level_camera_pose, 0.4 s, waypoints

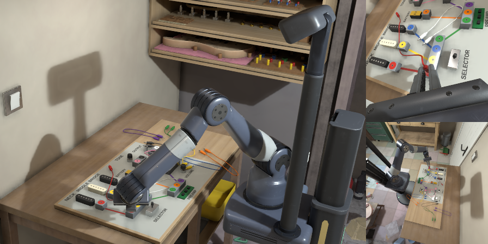R -124 956 1375, -6 71 70, 100 0 8, 10. Base. Camera 1035, 2 43 90, 100 -5 0
R469739594494571570600500508010 B500500500

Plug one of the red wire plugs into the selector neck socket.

R469741594494571570600500508000
